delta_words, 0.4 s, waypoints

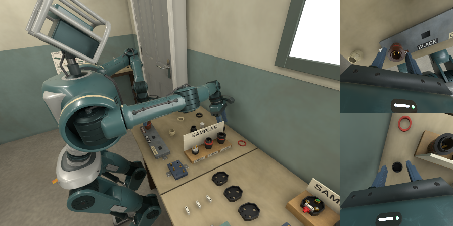R 251 535 729, 28 94 -19, -57 1 -82, 52. L -175 525 778, 0 100 0, -21 0 -98, 52. Base. Camera 598, -4 53 85, 100 8 0

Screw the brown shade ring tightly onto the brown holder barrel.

L right 0 ccw 50 B500500500
